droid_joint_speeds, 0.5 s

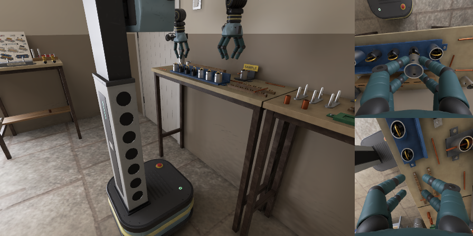R joints 116 50 -125 125 -84 69 -92, 384 -173 961, 0 1 -100, 94 -33 -1, 32, tips 19 -24 131, 19 24 131, -19 24 131, -19 -24 131. L joints 88 63 -102 128 -104 77 151, 388 206 929, 9 -1 -100, 10 99 0, 17, tips 19 16 130, 19 -17 131, -19 -17 131, -19 16 131. Torso joints 729. Base. Camera -314 -755 1063, 51 74 -43, 82 -57 -1

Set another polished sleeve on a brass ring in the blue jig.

[0.00, 0.00, 0.00, 0.00, 0.00, 0.00, 0.00, 0.71, 0.000, 0.000, 0.000, 0.000, 0.000, 0.000, 0.000, 0.000, 0.000, 0.000, 0.000, 0.000, -0.01, 0.00, -0.01, 0.00, -0.02, -0.01, 0.01, 0.98, 0.000, 0.000, 0.000, 0.000, 0.000, 0.000, 0.000, 0.000, 0.000, 0.000, 0.000, 0.000, 0.000, 0.000, 0.000, 0.000]
